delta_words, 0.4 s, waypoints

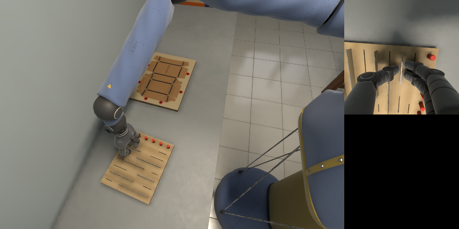R -230 867 331, 0 100 0, 38 1 93, 11, tips 0 -17 177, 15 16 178, -15 16 178. Base. Camera 904, -3 86 50, 100 4 0

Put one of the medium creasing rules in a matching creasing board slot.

R down 2 tipaway 0 close 2t500502500i500497500m500498500 B500500500
